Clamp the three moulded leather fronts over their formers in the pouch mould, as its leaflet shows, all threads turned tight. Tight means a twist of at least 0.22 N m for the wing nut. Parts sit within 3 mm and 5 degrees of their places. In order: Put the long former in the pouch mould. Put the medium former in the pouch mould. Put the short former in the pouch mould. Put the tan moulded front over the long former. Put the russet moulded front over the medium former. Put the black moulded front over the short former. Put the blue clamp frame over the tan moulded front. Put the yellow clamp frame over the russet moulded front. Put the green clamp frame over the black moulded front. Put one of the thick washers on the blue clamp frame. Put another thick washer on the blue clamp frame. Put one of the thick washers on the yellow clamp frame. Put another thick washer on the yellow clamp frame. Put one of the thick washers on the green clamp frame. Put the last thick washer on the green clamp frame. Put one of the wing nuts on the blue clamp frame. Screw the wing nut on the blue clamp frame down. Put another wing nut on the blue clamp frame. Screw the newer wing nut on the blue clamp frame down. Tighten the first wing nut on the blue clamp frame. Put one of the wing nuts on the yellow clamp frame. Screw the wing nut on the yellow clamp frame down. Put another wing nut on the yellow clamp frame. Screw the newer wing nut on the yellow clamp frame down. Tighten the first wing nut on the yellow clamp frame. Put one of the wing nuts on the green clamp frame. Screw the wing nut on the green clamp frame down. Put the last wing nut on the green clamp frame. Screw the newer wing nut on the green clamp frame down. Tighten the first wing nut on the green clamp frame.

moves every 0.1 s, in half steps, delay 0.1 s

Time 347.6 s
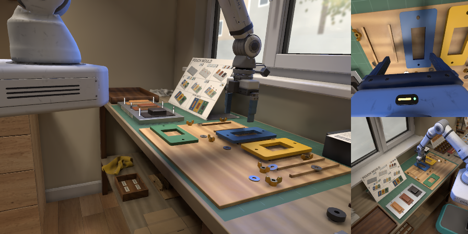C514 R558553449499600501542501409109e505419429

R525516481
hold
hold
hold
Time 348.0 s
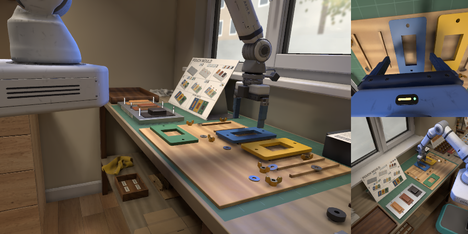C514 R563556445499600501542501409109e508424426

hold
R501526498
R502550497
R502552497
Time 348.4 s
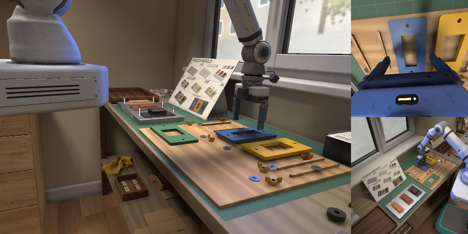C514 R562559445499600501542501409109e509425427

R501534498
R500520500
R500516500
R500510500
